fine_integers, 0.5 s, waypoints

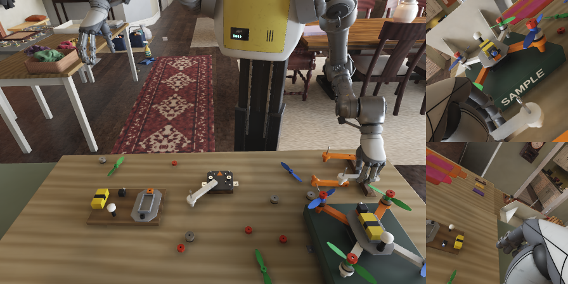R 328 -484 1250, 0 0 -100, 100 0 0, 104, tips 9 -10 133, 25 112 135, 7 113 135, -11 113 131. L 255 434 900, 0 1 -100, -95 -30 -1, 14, tips 16 -35 134, 25 -65 135, 6 -66 135, -11 -43 65. Base. Camera 1029 220 1532, -74 -31 -59, -37 93 -3
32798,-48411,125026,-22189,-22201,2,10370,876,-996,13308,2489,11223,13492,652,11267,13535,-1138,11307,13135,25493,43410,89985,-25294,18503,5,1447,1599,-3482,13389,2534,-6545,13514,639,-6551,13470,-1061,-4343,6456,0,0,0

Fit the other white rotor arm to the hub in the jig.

32780,-48412,125029,-22194,-22205,5,10370,876,-993,13308,2491,11221,13493,655,11266,13535,-1140,11305,13136,25666,43089,95837,-25217,18636,-38,0,1772,-5451,12689,2369,-5463,13127,595,-5600,13049,-1065,-4599,6069,-26,26,0
